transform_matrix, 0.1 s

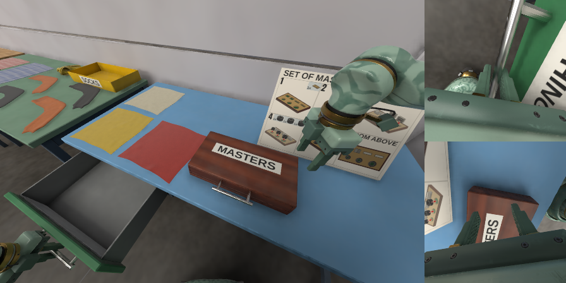R 442 -259 942, -1 0 -100, -100 1 1, 57. L 270 526 651, 23 -10 -97, 88 -40 25, 17. Base. Head 0 46. Camera 203 -1 1248, 70 0 -72, 0 -100 0
right matrix: -0.008 -1.000 -0.007 0.442 -1.000 0.008 0.001 -0.259 0.000 0.007 -1.000 0.942; gripper: 0.057
left matrix: 0.410 0.882 0.231 0.270 0.912 -0.397 -0.103 0.526 0.001 0.253 -0.968 0.651; gripper: 0.017
base: 0.000 0.000 0.000
head: 0.000 0.801

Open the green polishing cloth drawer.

right matrix: -0.008 -1.000 -0.007 0.442 -1.000 0.008 0.000 -0.259 0.000 0.007 -1.000 0.942
left matrix: 0.402 0.890 0.215 0.263 0.915 -0.392 -0.092 0.530 0.002 0.234 -0.972 0.649; gripper: 0.016
head: -0.002 0.801
